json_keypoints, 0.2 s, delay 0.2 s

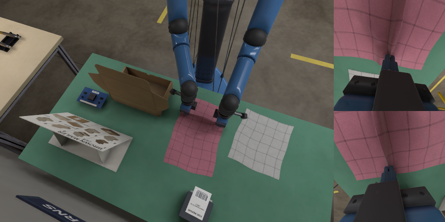R 512 -78 834, 4 -1 -100, 98 -21 4, 2. L 550 102 833, 3 -1 -100, -98 20 -3, 3. Base. Camera 983 -40 1850, -41 -13 -90, -19 98 -5
{"right": {"points": [506.7, -76.6, 953.9, 500.9, -75.2, 833.6, 522.6, -79.9, 834.5]}, "left": {"points": [545.8, 103.3, 952.6, 538.3, 104.0, 832.3, 560.9, 99.4, 833.0]}, "base": [0.0, 0.0, 0.000]}

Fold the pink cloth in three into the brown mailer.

{"right": {"points": [476.5, -70.8, 1041.9, 494.2, -74.5, 922.9, 513.2, -78.6, 927.5]}, "left": {"points": [513.3, 110.1, 1041.5, 529.6, 106.4, 922.0, 552.5, 101.7, 927.7]}, "base": [-0.1, 0.0, 0.000]}
